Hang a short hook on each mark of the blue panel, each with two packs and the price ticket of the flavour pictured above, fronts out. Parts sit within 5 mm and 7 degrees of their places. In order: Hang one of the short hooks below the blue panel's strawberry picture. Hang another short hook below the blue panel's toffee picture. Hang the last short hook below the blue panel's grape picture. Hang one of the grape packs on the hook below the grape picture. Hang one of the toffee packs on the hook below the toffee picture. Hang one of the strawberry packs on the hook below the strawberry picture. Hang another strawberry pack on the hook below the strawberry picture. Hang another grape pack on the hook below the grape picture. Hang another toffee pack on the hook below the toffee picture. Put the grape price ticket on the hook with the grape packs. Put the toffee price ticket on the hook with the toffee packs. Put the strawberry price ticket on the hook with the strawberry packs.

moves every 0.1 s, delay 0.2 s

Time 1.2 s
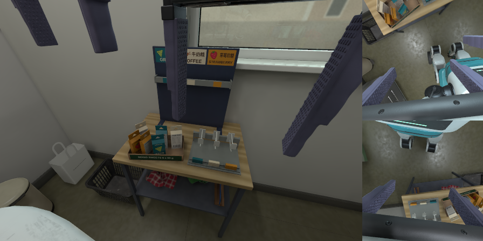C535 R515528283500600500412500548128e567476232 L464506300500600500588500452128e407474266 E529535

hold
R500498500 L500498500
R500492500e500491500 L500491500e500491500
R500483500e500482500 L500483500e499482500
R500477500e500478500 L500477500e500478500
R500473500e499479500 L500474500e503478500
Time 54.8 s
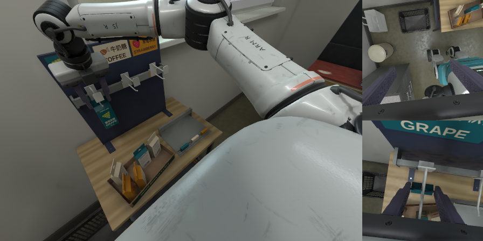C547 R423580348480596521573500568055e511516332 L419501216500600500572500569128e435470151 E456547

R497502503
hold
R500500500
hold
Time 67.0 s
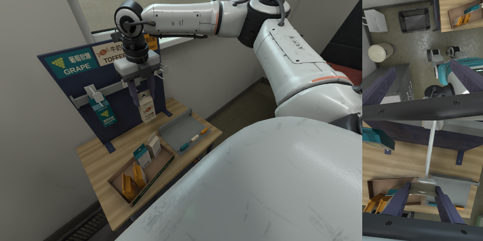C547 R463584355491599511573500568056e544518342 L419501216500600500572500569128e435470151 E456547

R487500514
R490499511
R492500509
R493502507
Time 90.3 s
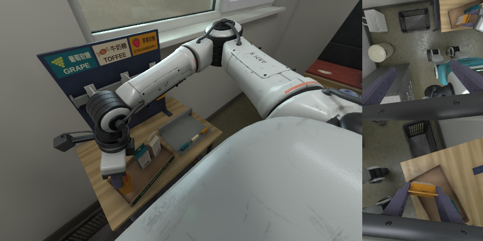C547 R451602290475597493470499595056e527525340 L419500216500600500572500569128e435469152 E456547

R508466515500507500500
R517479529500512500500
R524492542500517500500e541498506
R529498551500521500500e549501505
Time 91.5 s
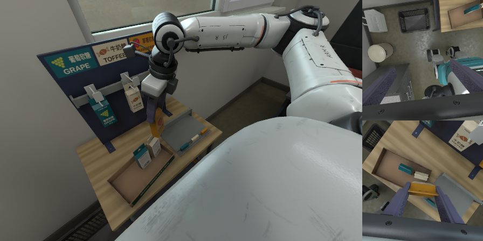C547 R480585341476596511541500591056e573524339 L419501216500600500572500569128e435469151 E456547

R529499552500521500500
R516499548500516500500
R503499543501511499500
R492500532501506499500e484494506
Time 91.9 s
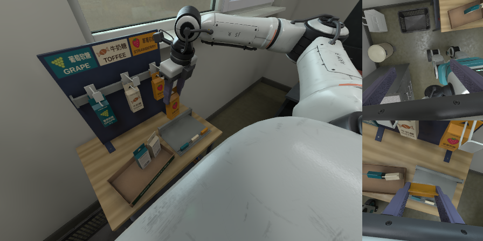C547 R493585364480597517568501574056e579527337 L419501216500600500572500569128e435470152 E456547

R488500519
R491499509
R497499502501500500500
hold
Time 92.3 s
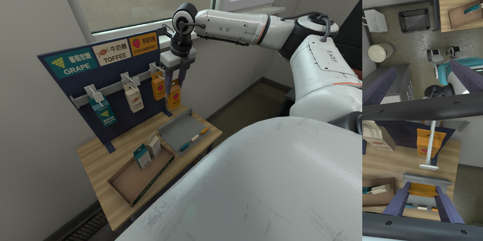C547 R490585376483597519573500568056e573526339 L419501216500600500572500569128e435470151 E456547

hold
R495500505
R490501511500500501500
R486501515
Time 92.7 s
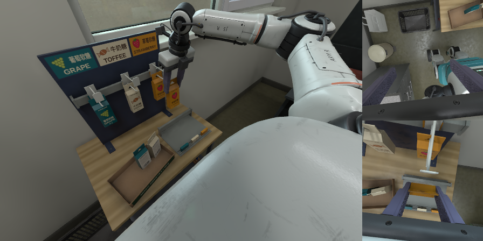C547 R490585377483597519573499568056e572526339 L419501216500600500572500569128e435470151 E456547

R485500516
R487500513
R490500510
R492500509
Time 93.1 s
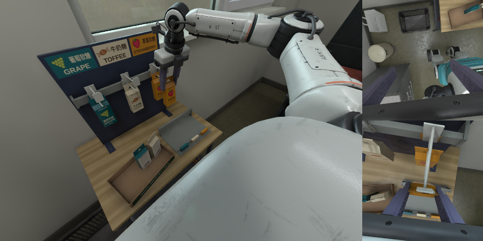C547 R484585383482597519573500568056e564525341 L419501216500600500572500569128e435470151 E456547

R493502508
R493504507
R494504507
R494503507
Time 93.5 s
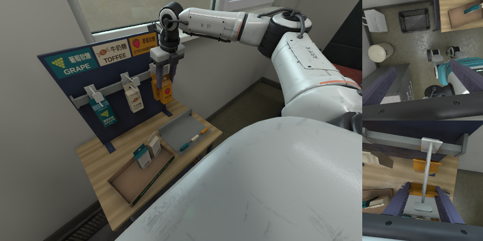C547 R481586387482597519573500568056e560525342 L419501216500600500572500569128e435470151 E456547

R493502507
R494503507
R495504505
hold
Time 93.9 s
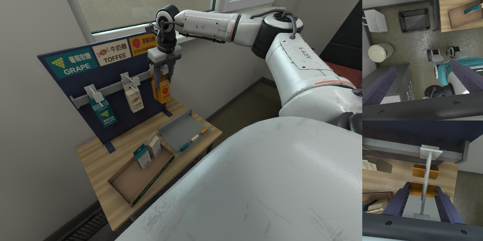C547 R478587390482597519573500568056e556526343 L419501216500600500572500569128e435470151 E456547

R499500501
hold
hold
R501500500500500500517
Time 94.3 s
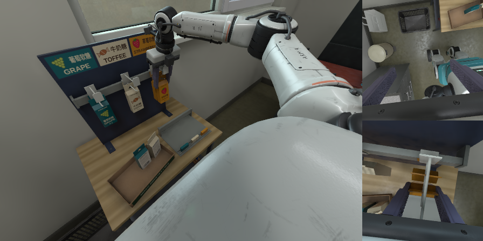C547 R477588391482596519573500568056e555526343 L419501216500600500572500569128e435470151 E456547

hold
R500500500
hold
hold
hold
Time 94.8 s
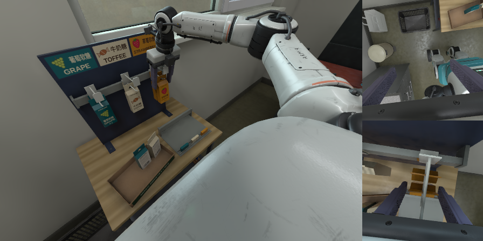C547 R477588391482596519573500568073e555526343 L419501216500600500572500569128e435470151 E456547

R506499493
R514497485
R523494476e531496494
R528494467500498500500
R524495462499489500500
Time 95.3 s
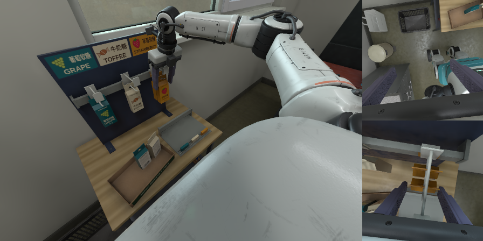C547 R481587387482596520573500568073e563525342 L419501216500600500572500569128e435470151 E456547

R514497460499477499497
R498500463499464498500
R486502468499454498500
R480503470498450498500
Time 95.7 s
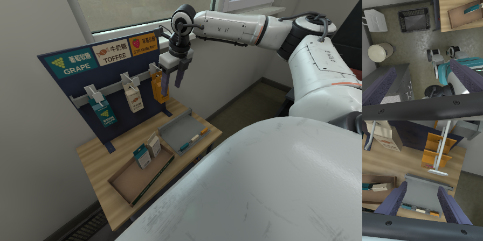C547 R489585371478596515555499583073e575527338 L419501216500600500572500569128e435470151 E456547

R480503471499451498497e481498506
R482503471500451498500e478496506
R483503471501450498497e475497506
R483503472501450498500e472499506
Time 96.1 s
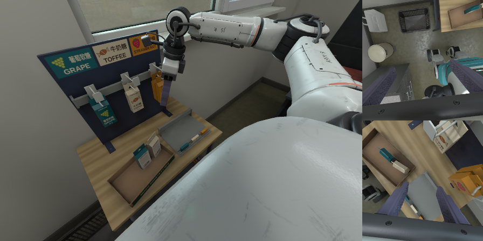C547 R481587357477597497485500599067e567526341 L419501216500600500572500569128e435470151 E456547

R483503472501451498500e470498505
R483503473501451499500
R484503473501450499500
R484502474502450500500
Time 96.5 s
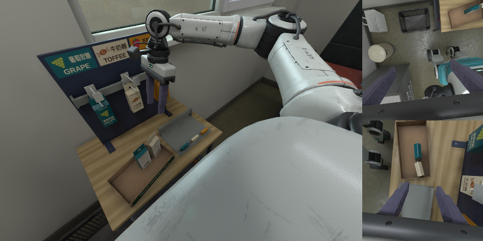C547 R474588345488598485422500562064e554525343 L419501216500600500572500569128e435469151 E456547

R484502474502451500500
R484503475502451500500
R483504476502450500500e466499496
R483507476502450501500e466497494
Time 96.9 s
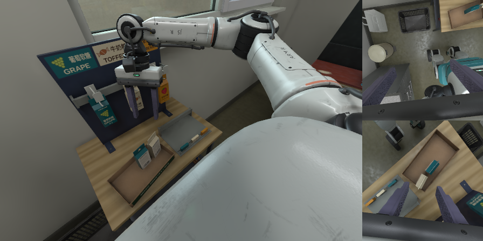C547 R467589334501599483400500492064e539526343 L419501216500600500572500569128e435469151 E456547

R483512477502453501500
R486528483501465501500
R491541490500478501500
R496538497500489501500
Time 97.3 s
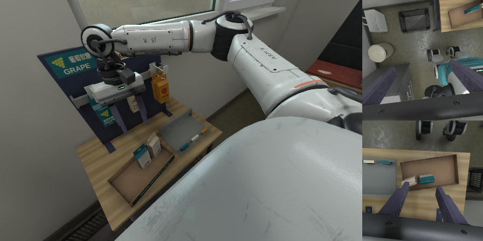C547 R459593324510599490430500429064e526528341 L419501216500600500572500569128e435469152 E456547

R498526500
R499512500
R500503500
hold
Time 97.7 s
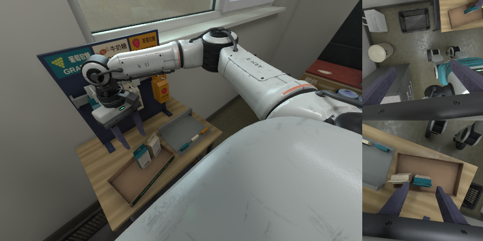C547 R457608322511599492441500419064e524534340 L419501216500600500572500569128e435469151 E456547

hold
R500507500
R500514500
R501520500
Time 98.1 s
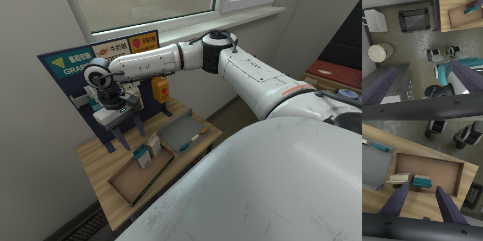C547 R457608322511599492441500419064e524534340 L419501216500600500572500569128e435469151 E456547

R501522500
R500524500
R500523500
R500520500
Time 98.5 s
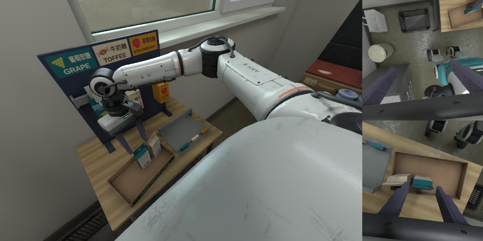C547 R458617322511599492441500419064e523539340 L419501216500600500572500569128e435469151 E456547

R500516500500500500500
R500509500
hold
R500500500
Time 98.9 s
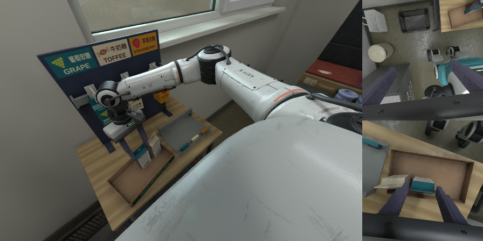C547 R458625322511599492441500420064e523542340 L419501216500600500572500569128e435469151 E456547

R500500500500500500497
hold
hold
R500500500500500500497
hold
